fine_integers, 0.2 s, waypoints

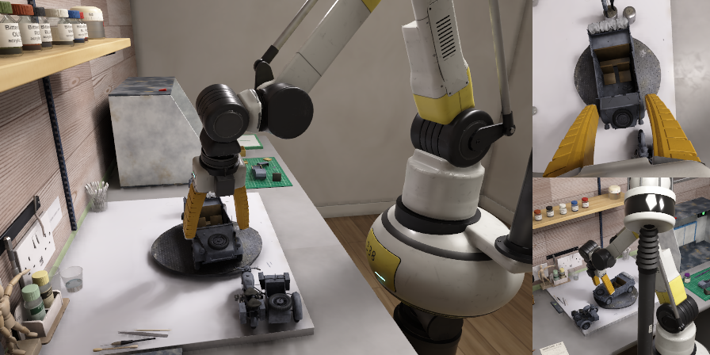R 525 22 90, 5 -30 -95, -99 -17 0, 86. Camera 556 715 467, -17 -92 -36, -98 18 1
52535,2157,9036,22356,-18786,3459,8599

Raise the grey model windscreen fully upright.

52779,2330,9030,22077,-19031,3511,8674
